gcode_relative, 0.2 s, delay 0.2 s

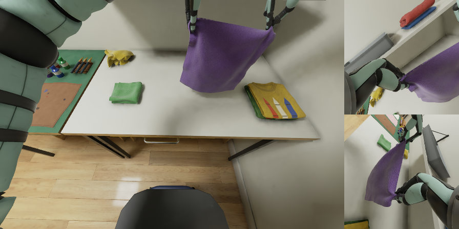R 607 -277 1087, 9 -20 -98, 55 83 -12, 0, tips 12 35 104, 19 40 105, 4 31 101. L 608 -60 1087, 10 -19 -98, -100 0 -10, 0, tips 11 -30 105, 18 -41 105, 3 -39 105. Base. Head 0 41. Camera 219 -2 1225, 54 0 -84, 0 -100 0

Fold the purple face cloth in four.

T1 G91 G1 X5.9 Y-0.9 Z0.0
T2 G91 G1 X5.7 Y-1.5 Z0.0
M100 (base) -6.4 0.9 0.0
